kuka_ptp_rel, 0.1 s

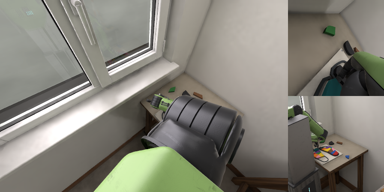R joints -21 37 99 -96 92, 222 -466 40, -31 1 -95, 0 -100 -1, 33, tips 15 14 124, 15 79 126, 6 43 70, -10 40 63. Torso joints 846. Base. Head -49 56. Camera 97 -54 790, 37 -43 -82, -75 -66 0

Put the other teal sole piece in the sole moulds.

PTP_REL {A1 0.04, A2 -0.08, A3 -0.18, A4 0.16, A5 -0.02}
GRIP(17.9)
